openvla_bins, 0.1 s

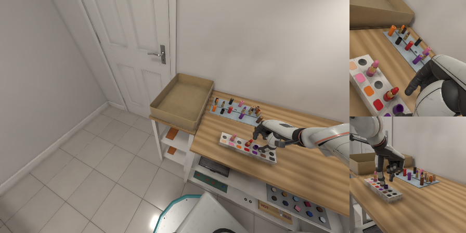R 426 133 604, 0 66 76, 4 -75 66, 25, tips 21 34 176, 22 99 178, 9 62 100, -14 58 90, -31 56 80. Base. Camera 611, 0 -66 -75

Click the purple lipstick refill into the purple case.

131 114 136 128 126 125 45 128 128 128 128 128 128 128 128 130 128 128 129 128 128 128 128 128 128
